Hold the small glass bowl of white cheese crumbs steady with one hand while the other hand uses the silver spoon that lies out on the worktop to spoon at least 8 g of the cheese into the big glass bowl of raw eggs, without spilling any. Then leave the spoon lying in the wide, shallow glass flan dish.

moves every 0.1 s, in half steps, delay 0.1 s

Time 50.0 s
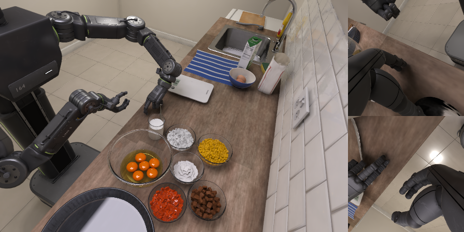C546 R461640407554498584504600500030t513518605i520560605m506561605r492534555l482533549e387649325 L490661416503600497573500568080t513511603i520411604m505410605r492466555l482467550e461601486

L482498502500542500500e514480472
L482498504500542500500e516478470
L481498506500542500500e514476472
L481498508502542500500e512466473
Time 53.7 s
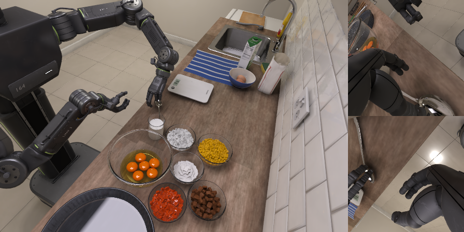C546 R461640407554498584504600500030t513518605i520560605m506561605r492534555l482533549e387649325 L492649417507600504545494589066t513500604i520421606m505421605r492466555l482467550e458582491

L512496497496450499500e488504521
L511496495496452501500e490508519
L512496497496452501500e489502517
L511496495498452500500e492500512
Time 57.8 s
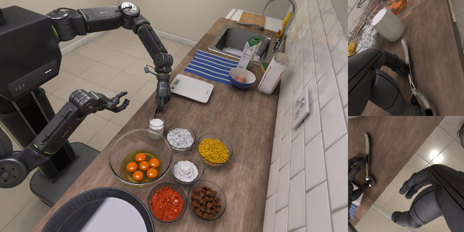C546 R461640407554498584504600500030t513518605i520560605m506561605r492534555l482533549e387649325 L497661423500600501496499600068t511501604i520421606m505421605r492466555l482467550e453592499

L489500496500544500500e516504478
L490500494500544500500t501499500
L494500493500542500500
L494500493500542500500
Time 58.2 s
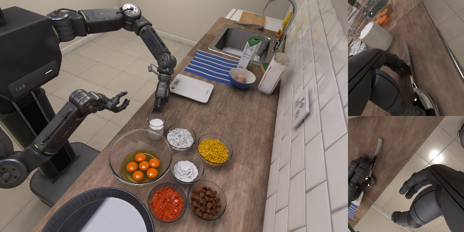C546 R461640407554498584504600500030t513518605i520560605m506561605r492534555l482533549e387649325 L496661422500600501520499598068t512502604i520421606m505421605r492466555l482467550e456593496

L494498493500542500500t500498500
L494498493500542500500
L493498495500542500500
L491500498500542500500
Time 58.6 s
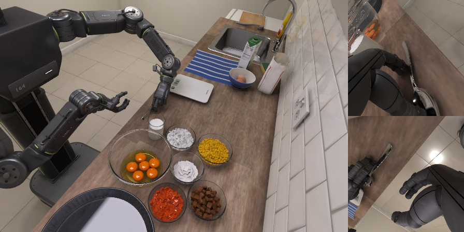C546 R461640407554498584504600500030t513518605i520560605m506561605r492534555l482533549e387649325 L496661421500600501542499591067t513501604i520421606m505421605r492466555l482467550e458594491

L490500500500542500500t500498500
L490500500500542500500e516502470
L488500503500542502500e514500470
L490500502500542502500e515502468
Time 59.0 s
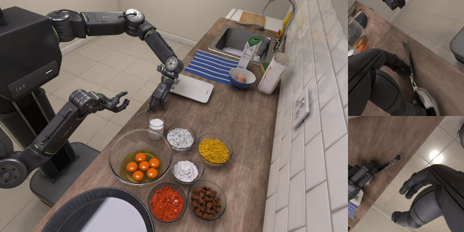C546 R461640407554498584504600500030t513518605i520560605m506561605r492534555l482533549e387649325 L494661422501600500562499579067t513500604i520421606m505421605r492466555l482467550e461595487

L490500502500542502500t499499501e512502471
L488500503500542500500e514502470
L489500505500542500500e515496468
L489500505500542500500e513486468
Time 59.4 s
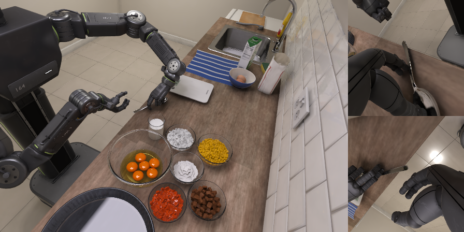C546 R461640407554498584504600500030t513518605i520560605m506561605r492534555l482533549e387649325 L493661422500600500578500563068t513501605i520421606m505421605r492466555l482467550e462595483

L491500506500542500500t500496500i500501500m500502500e516478464
Re500498502 L491500506500542500500t500489501i500504501m500505500r500500498l500500498e515462458
L492500508500542500500t500482501i500508501m500509500e516452451
L491500506502536500500t500483500m500507500r500500497l501500498e514452452
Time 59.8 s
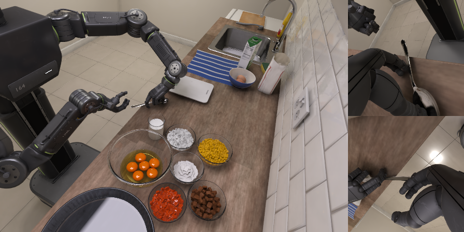C546 R461640407554498584504600500030t513518605i520560605m506561605r492534555l482533549e387649325 L492660423501600500590499543060t513497605i520424606m505426605r492466554l482467549e465589478

L493500506502528502500t500489500i500503500m500502500l501499498e509462459
L495502505502518502500t500497499i500499499m500497500r500500498e506480472
Lt500503500i500497499m500496500r500500498l500500498
Lt500506500i500496499m500496500r500500498l500500498
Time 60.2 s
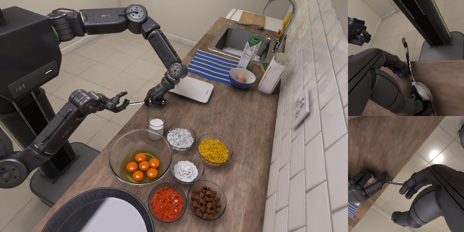C546 R461640407554498584504600500030t513518605i520560605m506561605r492534555l482533549e387649325 L491660424501600500595499531050t513490605i520427606m505426605r492466552l482466547e466584473

Lt500507500m500497500r500499498
Li500497500m500497500r500499500
L498502500t500505500l500500501
L498500500500498500500t500504500r500500502l500500502
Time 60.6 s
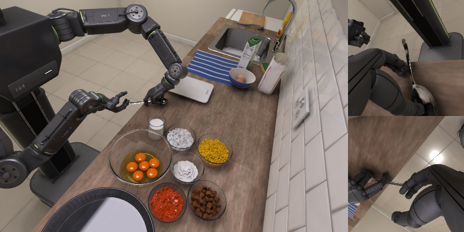C546 R461640407554498584504600500030t513518605i520560605m506561605r492534555l482533549e387649325 L491660424501600500595499530059t512495605i520423606m505423605r492466551l482466546e466584473

L498498498500496498500t500506499i500498500m500498500r500500502l500501502
L498494498502494498500t500506499l500500501
L497492497501492496500t501505499r500500502l500500501
L497488497503490493500t501502500l500500501
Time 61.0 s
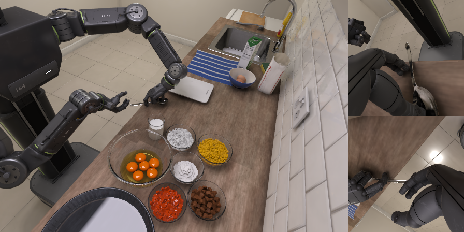C546 R461640407554498584504600500030t513518605i520560605m506561605r492534555l482533549e387649325 L491660424502600501595498533067t512501604i520421606m505421605r492466553l482467547e465584474

L497484495502488491500r500500502
L496478493504484489500t500499500l500500501
L498472492505480487500l500500501
L505466493506478488500r500500501e492486518
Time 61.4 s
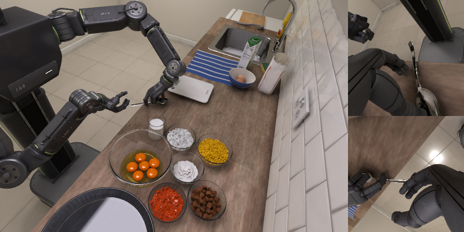C546 R461640407554498584504600500030t513518605i520560605m506561605r492534555l482533549e387649325 L492657423507600503591492540067t513501604i520421606m505421605r492466554l482467549e464581476

L516464497504478491500
L529458502503480495500l501500501
L542452505501478496500
L550446505501476496500
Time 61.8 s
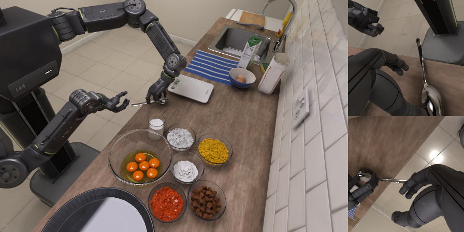C546 R461640407554498584504600500030t513518605i520560605m506561605r492534555l482533549e387649325 L496651423510599506586488550067t513501604i520421606m505421605r492466555l482467550e464579478

L555442506503474495500
L553444507503474497500
L548448506503478497500
L536460504502482498500
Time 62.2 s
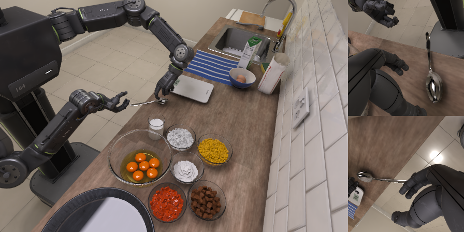C546 R461640407554498584504600500030t513518605i520560605m506561605r492534555l482533549e387649325 L504644424511599509579486560067t513501604i520421606m505421605r492466555l482467550e464578477

L521474502
hold
hold
hold
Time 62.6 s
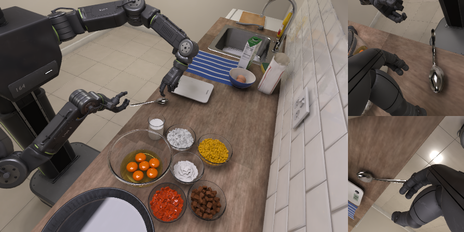C546 R461640407554498584504600500030t513518605i520560605m506561605r492534555l482533549e387649325 L508640425511599510575485565067t513501604i520421606m505421605r492466555l482467550e464577476

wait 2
R500498498499500496500
R507494496493498485500
R517488494485496469500
R529480492472494449500
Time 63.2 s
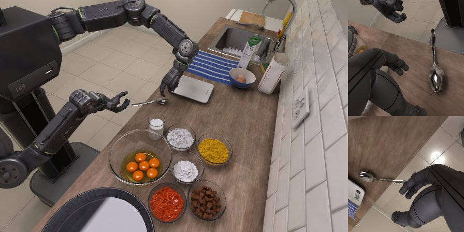C546 R462640406554497584510599497030t513518605i520560605m506561605r492534555l482533549e387649325 L508640425511599510575485565067t513501604i520421606m505421605r492466555l482467550e464577476

R537470490459490427500
R543458488445486408500
R543446488430482389500
R538436494412478372500
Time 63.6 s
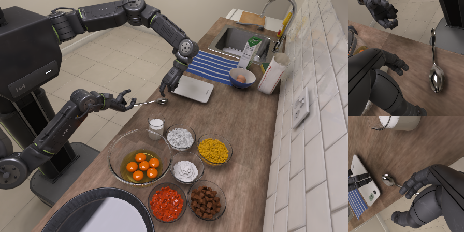C546 R469634405546498589553581475030t513518605i520560605m506561605r492534555l482533549e389646322 L508640425511599510575485565067t513501604i520421606m505421605r492466555l482467550e464577476

R529428500394476358500
R512424510377472345500
R495428522361472334500
R476438532346472325500
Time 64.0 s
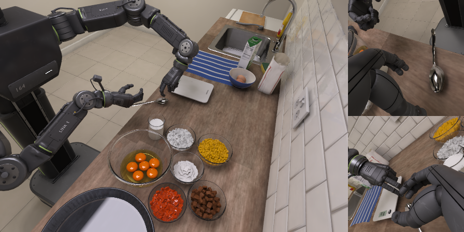C546 R473625406539516591591509459030t513518605i520560605m506561605r492534555l482533549e391642319 L508640425511599510575485565067t513501604i520421606m505421605r492466555l482467550e464577476

R460454542334472318500
R445476549327474311500
R435502549323474306500
R432530544323474302500
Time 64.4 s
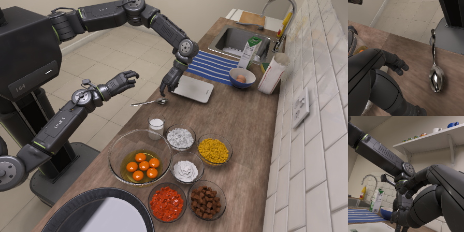C546 R467619412564543563536410525030t513518605i520560605m506561605r492534555l482533549e395633314 L508640425511599510575485565067t513501604i520421606m505421605r492466555l482467550e464577476

R434554535327472301500
R439576522333470304500
R449590509341466312500
R457598493350462322500
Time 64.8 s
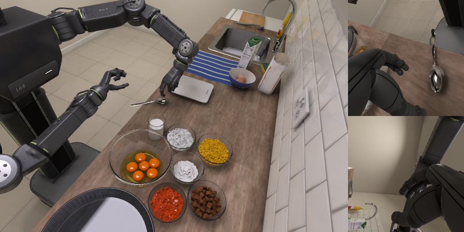C546 R458627417587507549453479586030t513518605i520560605m506561605r492534555l482533550e396627309 L508640425511599510575485565067t513501604i520421606m505421605r492466555l482467550e464577476

R469600478359458335500e507454478
R478596468369456353500e504462481
R489588459381456371500e502466483
R496578454396460390500
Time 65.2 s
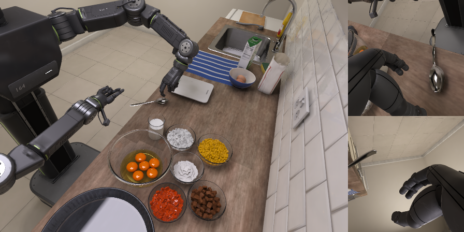C546 R453642413566483573463577552030t513518605i520560605m506561605r492534555l482533550e396620306 L508640425511599510575485565067t513501604i520421606m505421605r492466555l482467550e464577476

R502564454412464409500
R505550458429470430500
R505534468448478450500
R502522479466486469500
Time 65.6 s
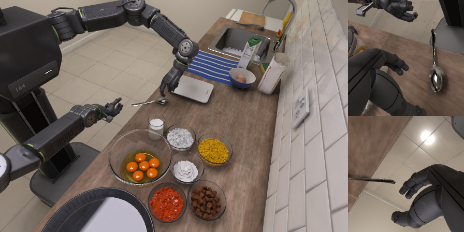C546 R453651408547492588496599512030t513518605i520560605m506561605r492534555l482533550e397617304 L508640425511599510575485565067t513501604i520421606m505421605r492466555l482467550e464576476

hold
hold
R498500498
R498498498
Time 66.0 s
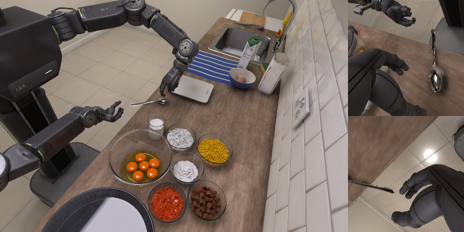C546 R454653406542497591505600501030t513518605i520560605m506561605r492534555l482533550e397615304 L508640425511599510575485565067t513501604i520421606m505421605r492466555l482467550e464576476

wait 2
R501504504
R506514509
R517528519
R525540527
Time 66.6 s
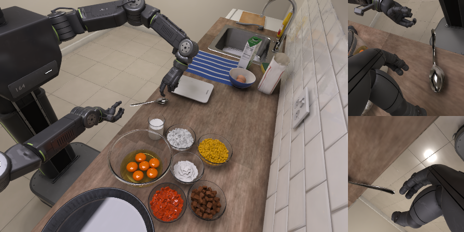C546 R455655407542497591505600501030t513518605i520560605m506561605r492534555l482533550e398616305 L508640425511599510575485565067t513501604i520421606m505421605r492466555l482467550e464576476

R530548534
R533552536
R533546536
R530536534
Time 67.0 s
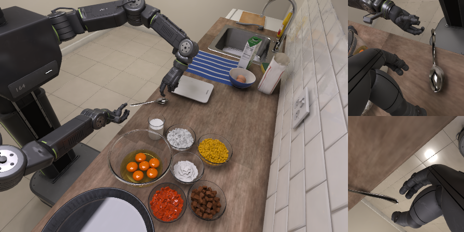C546 R460663413542497591505600501030t513518605i520560605m506561605r492534555l482533550e402620312 L508640425511599510575485565067t513501604i520421606m505421605r492466555l482467550e464576476

R524522536
R522510534
R517502531
R514500528
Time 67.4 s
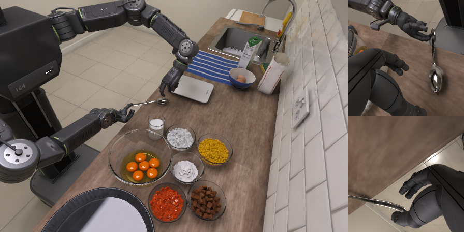C546 R465666418542497591505600501030t513518605i520560605m506561605r492534555l482533550e406622319 L508640425511599510575485565067t513501604i520421606m505421605r492466555l482467550e464576476

R509498523
R506498519
R503498514
hold
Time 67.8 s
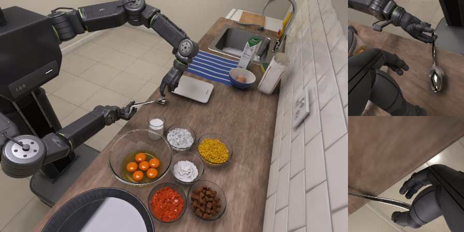C546 R466666422542497591505600501030t513518605i520560605m506561605r492534555l482533550e408623322 L508640425511599510575485565067t513501604i520421606m505421605r492466555l482467550e464576476

hold
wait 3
R496496499t500504500i500497500m500498500
Rt500506500i500495500m500496500
Rt500506500i500495500m500495500
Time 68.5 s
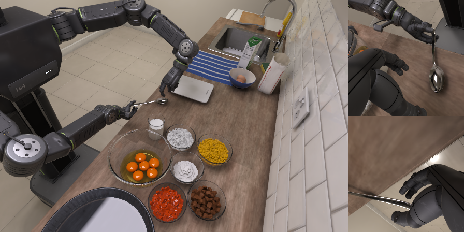C546 R467666422542497591505600501027t513520605i520559605m506560605r492534555l482533550e408623322 L508640425511599510575485565067t513501604i520421606m505421605r492466555l482467550e464576476

R498498498t500505500i500495500m500495500
Rt500505500i500495500m500495500
Rt500505500i500495500m500495500
Rt500505500i500495500m500495500
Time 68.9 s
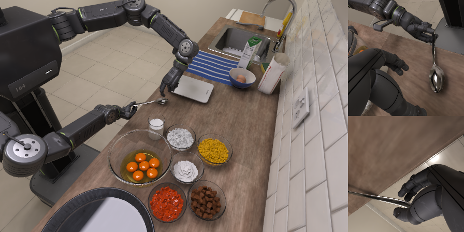C546 R467666422542497591505600501014t513526605i520552605m506554605r492534555l482533550e408623322 L508640425511599510575485565067t513501604i520421606m505421605r492466555l482467550e464576476

Rt500505500i500495500m500495500
Rt500506500i500494500m500495500
Rt500506500i500494500m500495500
Rt500505500i500494500m500495500
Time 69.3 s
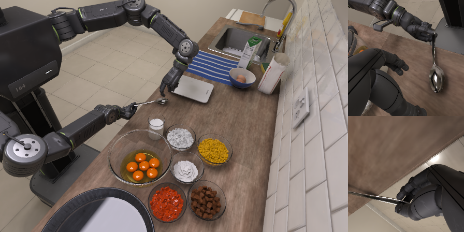C546 R467666422542497591505600501002t513532605i520546606m506548605r492534555l482533550e408623322 L508640425511599510575485565067t513501604i520421606m505421605r492466555l482467550e464576476

Rt500502499
Rt500506498m499498499
Rt501512496i498496498m499497498r500500498l501500498
Rt502515494m499497497
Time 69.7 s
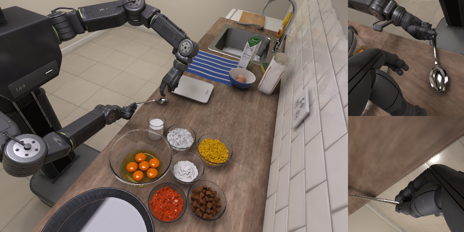C546 R467666422542497591505600501000t512533605i520543606m505545605r492534555l482533549e408623322 L508640425511599510575485565067t513501604i520421606m505421605r492466555l482467550e464576476

Rt502515495i499496498m500495498r500500497
Ri499495498l501500498
Rt503520493i498492497m499492497r500500498
Rt504526489i497490496m499490495r500500498l500500498
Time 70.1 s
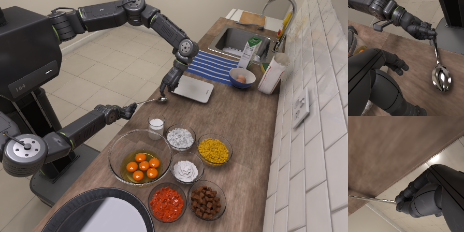C546 R467666422542497591505600501000t512534605i520542605m506545605r492534552l483533547e408623322 L508640425511599510575485565067t513501604i520421606m505421605r492466555l482467550e464576476

R496496499t503520492i498493497m499493496r500500498l500500498
R496494499r500500498
R496488499r500500498l500501498
R498484500r500501498
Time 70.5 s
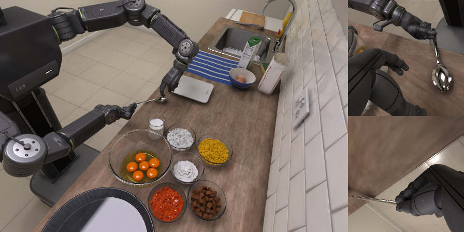C546 R467666422542497591505600501000t512534605i520542605m505545605r492534550l482533545e408623322 L508640425511599510575485565067t513501604i520421606m505421605r492466555l482467550e464576476

R498476500
R498468500
R500460498
R501454496m500494497r500501499l500501499e510468492
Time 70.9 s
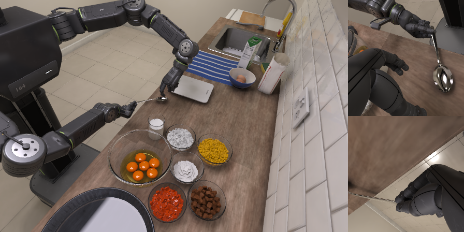C546 R467663422542497591505600501000t512534605i520542605m505544605r492534548l482534544e408622322 L508640425511599510575485565067t513501604i520421606m505421605r492466555l482467550e464576476

R505448495
R509446494
R511450493
R513458493t503523490i498492497m499493497r499501499
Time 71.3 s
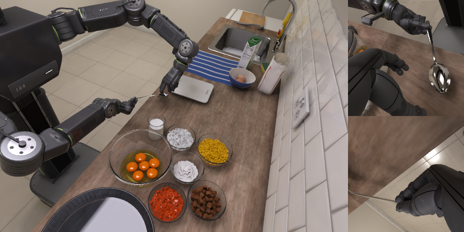C546 R468655421542497591505600501000t512534605i520542605m505544605r492535548l482535543e410617320 L508640425511599510575485565067t513501604i520421606m505421605r492466555l482467550e464577476

R509470494t503525488i498491496m499492496
Rt504527487i497490495m499491495
hold
Rt504526488i496491496
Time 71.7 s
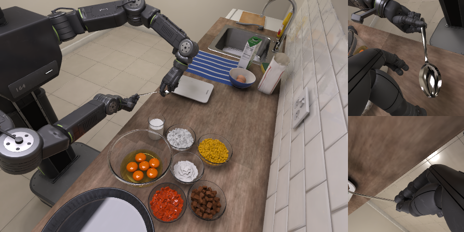C546 R470650420542497591505600501000t512534605i521541605m505544605r491536547l482535543e411613319 L508640425511599510575485565067t513501604i520421606m505421605r492466555l482467550e464577476

hold
Ri496488495m499491496
Rt504529485i496485493m499490495 Lt500496500i500502500m500503500
Rt503528486 L498500492498496498500t500490500i500507500m500509500e501498494
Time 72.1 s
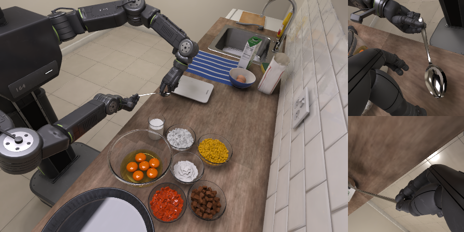C546 R470650420542497591505600501000t513535605i519545606m505544605r491536547l482535543e411613319 L508640425511599510575485565067t513501604i520421606m505421605r492466555l482467550e464577476

Rt503529485i497483492 L498502482491490498500t500487500i500511500m500512500e503500495
Rt503531483i497483492m498490494 L500506465485482495500t500487500i500511500m500512500
Rm498489494 L504508452476474495500t500488500i500511500m500512500
Rt503532482i496483492 L510506443472470496500t500490500i500512500m500511500e504530507
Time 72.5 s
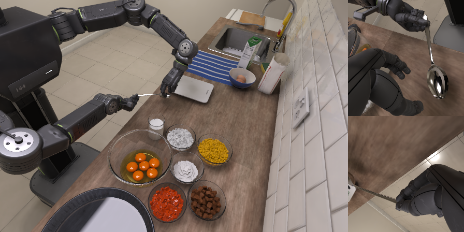C546 R470650420542497591505600501000t514535605i519544606m507543605r491536547l482535543e411613319 L508640423512599507572487568044t513489604i520431606m505432605r492466555l482467550e464576476

L516502441469468501500t500497500i500503500m500502500e503536505
Rt503529485i495485493m502491495 L522496442468466505500t501485496i499508498m500508497r500500498l500500499e508544498
L526492443467466509500t500499500i500503500m500502500r500501500l500501500e508544492
L531488446466468514500t500494499i500506499m500504499e509552486
